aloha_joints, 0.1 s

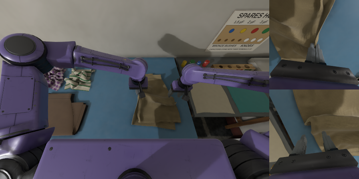R joints 131 61 34 127 -63 -73 75, 398 -249 883, 0 5 -100, 0 100 5, 50. L joints 110 16 67 108 -53 -77 107, 397 -24 917, 0 -6 -100, 0 100 -6, 4. Torso joints 736. Base. Head 0 60. Camera 117 0 1435, 50 0 -87, 0 -100 0
[1.925, 0.274, 1.176, 1.878, -0.927, -1.352, 1.864, 0.05, 2.286, 1.072, 0.596, 2.218, -1.102, -1.281, 1.305, 0.53, 0.736, 0.000, 0.000, 0.000, 0.000, 1.047]

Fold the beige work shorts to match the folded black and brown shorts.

[1.926, 0.274, 1.176, 1.878, -0.927, -1.352, 1.865, 0.00, 2.392, 1.131, 0.576, 2.230, -1.016, -1.383, 1.281, 0.53, 0.736, 0.000, 0.000, 0.000, 0.000, 1.047]
